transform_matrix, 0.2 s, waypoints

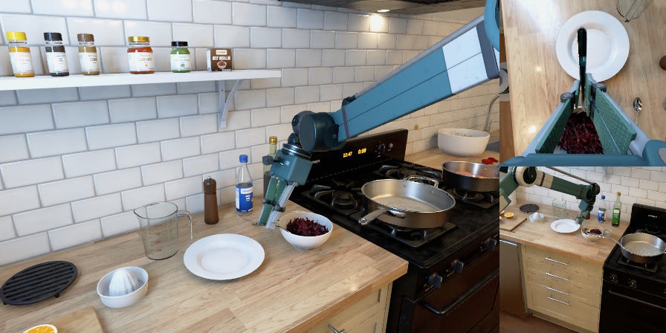R 934 624 116, -26 31 -91, 80 60 -3, 12. Camera 62 499 573, 93 20 -31, 20 -98 -1
matrix: -0.537 0.802 -0.261 0.934 0.741 0.597 0.309 0.624 0.403 -0.028 -0.915 0.116; gripper: 0.012

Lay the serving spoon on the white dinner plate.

matrix: -0.588 0.806 -0.069 0.926 0.802 0.592 0.076 0.633 0.102 -0.011 -0.995 0.134; gripper: 0.000
